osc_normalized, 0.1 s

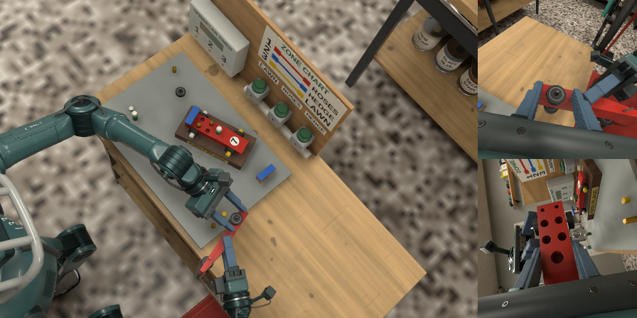R 516 -143 172, 28 96 0, -1 0 -100, 44. L 557 -103 210, 41 -70 -58, -86 -51 1, 45. Base. Camera 299 -289 1420, 26 24 -94, 88 -46 12

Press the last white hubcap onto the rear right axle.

[0.000, 0.000, 0.000, 0.000, 0.000, 0.000, 0.38, -0.034, 0.071, 0.013, 0.000, 0.000, 0.000, 0.19, 0.000, 0.000, 0.000]
